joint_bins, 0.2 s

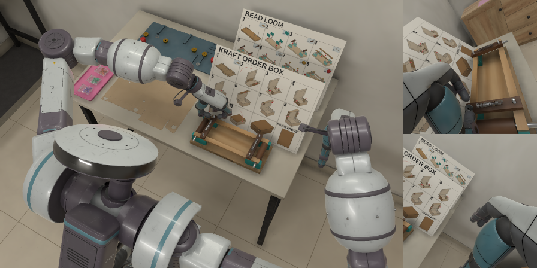R joints 120 90 -41 120 -87 94 -150, 546 -478 1127, 0 1 -100, 100 0 0, 119, tips 21 -14 152, 30 130 154, 6 130 155. L joints 138 39 -97 120 88 -50 16, 627 -55 880, 0 0 -100, -38 93 0, 12, tips 24 -35 133, 26 -81 135, 9 -54 92. Torso joints 251. Base. Camera -93 -442 2068, 45 28 -85, 47 -88 -5

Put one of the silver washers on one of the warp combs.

128 128 128 128 128 128 128 255 128 128 128 128 128 128 128 128 128 128 127 128 128 128 128 128 26 128 128 128 128 127 129 128 128 129 128 128 128 128
